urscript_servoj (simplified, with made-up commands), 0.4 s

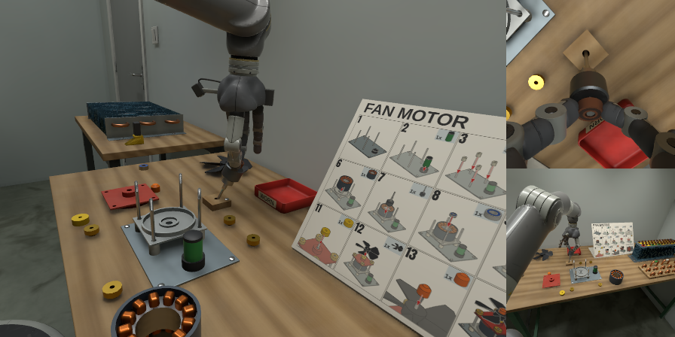R joints 49 48 26 62 -42 88 -90, 625 -391 921, 1 6 -100, 79 61 5, 19, tips 0 -23 175, 30 95 176, 0 20 177, -30 95 176. Torso joints 657. Camera 223 -852 1111, 66 67 -33, 73 -69 5
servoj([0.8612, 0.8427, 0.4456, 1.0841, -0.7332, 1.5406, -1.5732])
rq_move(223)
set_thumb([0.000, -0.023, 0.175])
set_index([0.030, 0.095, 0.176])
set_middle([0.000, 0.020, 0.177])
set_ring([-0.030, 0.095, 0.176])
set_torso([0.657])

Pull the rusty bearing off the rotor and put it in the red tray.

servoj([0.9211, 0.8293, 0.4806, 1.1226, -0.6499, 1.4806, -1.5547])
rq_move(247)
set_thumb([0.000, 0.014, 0.155])
set_index([0.030, 0.094, 0.176])
set_middle([0.000, -0.034, 0.140])
set_ring([-0.030, 0.094, 0.176])
